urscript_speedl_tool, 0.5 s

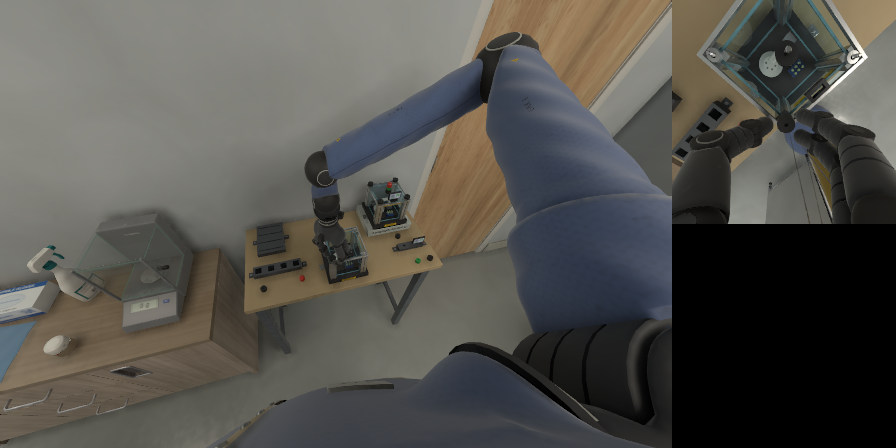R -17 686 459, 5 100 -3, 83 -5 -56, 28, tips 0 -26 176, 15 24 178, -15 24 178. Base. Head -14 48. Camera 855, 0 75 67, 100 0 0

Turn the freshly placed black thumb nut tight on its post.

speedl(in_tool([-0.003, 0.002, 0.000, -0.01, 0.11, -1.89]), a=5)
rq_move(208)
set_thumb([0.000, 0.000, 0.000])
set_index([0.000, 0.000, 0.000])
set_middle([0.000, 0.000, 0.000])
set_base([0.000, 0.000, 0.000])
set_head([0.00, 0.00])
